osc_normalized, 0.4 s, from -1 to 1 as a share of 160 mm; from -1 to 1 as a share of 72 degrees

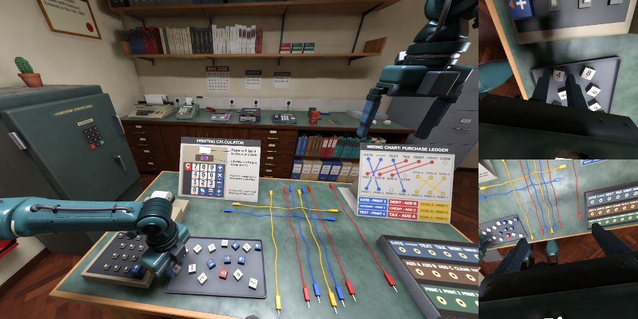R 463 -295 1197, 0 0 -100, 0 -100 0, 110. L 339 201 832, 0 0 -100, 94 -35 0, 27. Base. Camera 119 6 1318, 86 6 -51, 7 -100 0

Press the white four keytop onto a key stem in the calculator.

[0.000, 0.000, 0.000, 0.000, 0.000, 0.000, -1.00, 0.005, 0.003, -0.029, 0.001, -0.005, 0.000, 0.77, 0.000, 0.000, 0.000]
